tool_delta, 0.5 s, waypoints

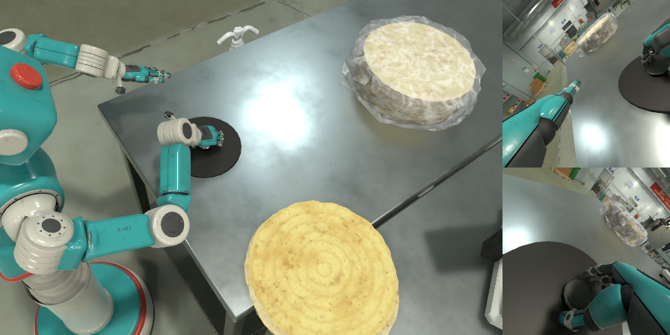R -47 875 637, -6 97 22, 88 -5 48, 51, tips 10 2 82, 14 61 83, 3 64 83, -8 63 80, -19 63 70. L -191 805 727, 26 96 -8, -76 15 -63, 19, tips 37 -68 49, 18 -95 64, 3 -99 70, -11 -93 67, -26 -81 57. Camera 898, 7 84 54, 100 -8 0

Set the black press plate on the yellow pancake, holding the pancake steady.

R499500504500500500502t500497500i500500500m500499500r500500500l500500500 L500501500500500507500t500500500m500498497r500497498l500499498
